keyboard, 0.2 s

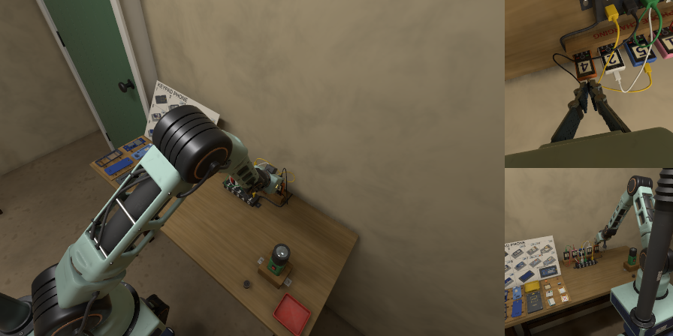R 157 721 613, 46 67 59, -79 0 62, 7. Base. Camera 867, 5 73 68, 100 -7 0

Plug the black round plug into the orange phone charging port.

> f2 x7
